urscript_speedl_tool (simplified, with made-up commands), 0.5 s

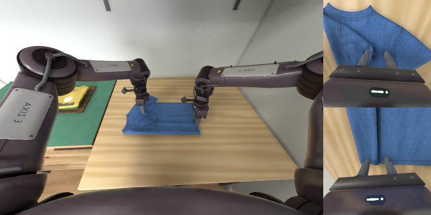R 198 535 340, -1 97 -22, 1 22 97, 44. L -116 534 434, 0 99 -11, 1 11 99, 44. Base. Head 0 50. Camera 1369, 0 77 64, 100 0 0

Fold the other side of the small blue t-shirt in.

right: speedl(in_tool([0.001, 0.041, -0.071, -0.31, 0.00, 0.00]), a=5)
right: rq_move(162)
left: speedl(in_tool([0.000, 0.028, -0.066, -0.16, 0.01, 0.00]), a=5)
left: rq_move(163)
set_base([0.000, 0.000, 0.000])
set_head([0.00, 0.00])
